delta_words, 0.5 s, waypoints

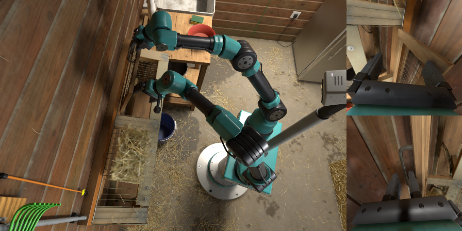R -145 802 707, -66 75 7, 75 66 -8, 22. L -103 899 498, -70 71 7, -71 -71 7, 94. Camera 2135, 4 92 40, 100 -4 0

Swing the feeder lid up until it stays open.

R right 89 up 59 away 46 tipaway 0 open 24 L left 48 up 14 away 6 tipaway 0 open 1
